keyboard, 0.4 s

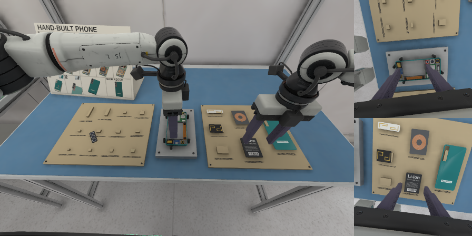R 259 389 243, -1 100 0, 100 1 -2, 66. L -13 388 302, 0 100 0, -4 0 100, 77. Base. Head 2 50. Camera 454, 0 76 65, 100 0 0

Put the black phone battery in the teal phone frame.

R> f22 L> a89 r11 s2 q9 x18
